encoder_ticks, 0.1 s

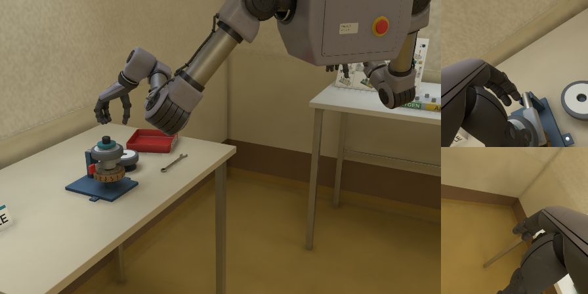R joints 15 17 115 15 -92 7, 522 -339 285, 0 0 -100, 100 0 0, 96, tips 15 -12 123, 26 105 124, 5 106 125, -16 106 122, -40 102 103. L joints -6 41 110 8 -83 65, 432 524 220, 0 0 -100, -61 -79 0, 44, tips 15 -19 124, 23 -77 126, 5 -79 125, -14 -78 122, -35 -78 109. Torso joints 613. Base. Camera -1124 726 737, 88 -31 -37, -34 -94 0
2217,2237,3356,2224,1003,2127,96,15,-12,123,26,105,124,5,106,125,-16,106,122,-40,102,103,1985,2511,3296,2136,1102,2785,44,15,-19,124,23,-77,126,5,-79,125,-14,-78,122,-35,-78,109,613,0,0,2048

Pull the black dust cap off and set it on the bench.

2217,2237,3356,2222,1003,2126,96,15,-12,123,26,105,124,5,106,125,-16,106,122,-40,102,103,1921,2559,3309,2143,1109,2882,47,15,-16,124,23,-77,125,5,-78,125,-14,-78,122,-34,-78,109,613,0,0,2048
